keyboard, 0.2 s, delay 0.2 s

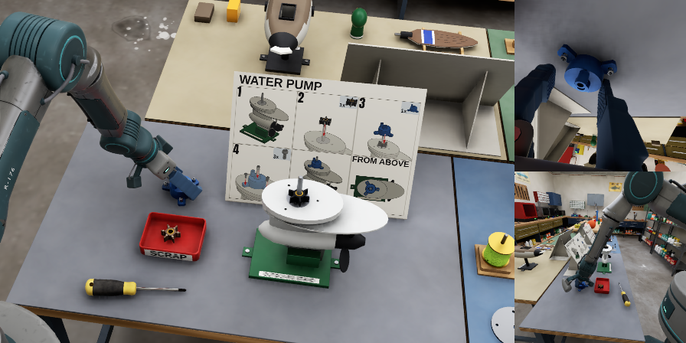R -154 1165 1071, 38 87 32, -65 1 76, 67. Base. Camera 1192, 2 73 68, 100 -3 0

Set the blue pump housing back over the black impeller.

> x23
